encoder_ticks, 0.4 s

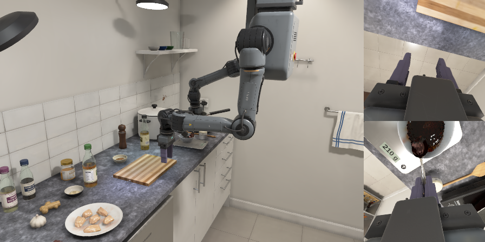R joints 53 35 -71 47 -70 -26 24, 524 -402 140, -5 -14 -99, 94 -33 0, 9. L joints -3 -2 7 98 -22 -95 20, 410 250 155, 0 0 -100, 8 -100 0, 55. Torso joints 771. Base. Camera -198 1371 708, 41 -87 -28, -90 -43 1
2655,2449,1243,2586,1248,1751,2321,9,2010,2022,2126,3167,1796,967,2274,55,771,0,0,2048

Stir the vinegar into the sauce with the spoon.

2683,2368,1236,2496,1248,1747,2312,0,2010,2023,2125,3168,1796,968,2275,55,771,0,0,2048
